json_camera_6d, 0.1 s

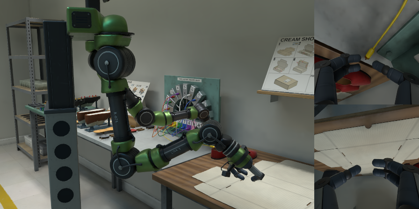R 331 267 1037, 46 74 49, -62 -13 78, 23, tips 0 -20 130, 12 20 130, -12 20 130. L 343 240 1758, 28 96 6, 34 -16 93, 23, tips 0 20 130, 12 -20 131, -12 -20 131. Base. Camera 564, -1 -99 -17
{"right": {"position": [0.331, 0.267, 1.037], "rotation": [-0.635, 0.664, -0.395, -0.618, -0.129, 0.776], "gripper": 0.023, "thumb": [0.000, -0.020, 0.130], "index": [0.012, 0.020, 0.130], "middle": [-0.012, 0.020, 0.130]}, "left": {"position": [0.343, 0.240, 1.758], "rotation": [-0.895, 0.242, 0.374, 0.343, -0.160, 0.925], "gripper": 0.023, "thumb": [0.000, 0.020, 0.130], "index": [0.012, -0.020, 0.131], "middle": [-0.012, -0.020, 0.131]}, "base": [0.000, 0.000, 0.000]}

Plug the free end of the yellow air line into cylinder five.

{"right": {"position": [0.331, 0.267, 1.037], "rotation": [-0.635, 0.664, -0.395, -0.618, -0.129, 0.776], "gripper": 0.023, "thumb": [0.000, -0.020, 0.130], "index": [0.012, 0.020, 0.131], "middle": [-0.012, 0.019, 0.130]}, "left": {"position": [0.336, 0.254, 1.764], "rotation": [-0.893, 0.240, 0.381, 0.351, -0.160, 0.923], "gripper": 0.023, "thumb": [0.000, 0.021, 0.130], "index": [0.012, -0.020, 0.131], "middle": [-0.012, -0.019, 0.131]}, "base": [0.000, 0.000, 0.000]}
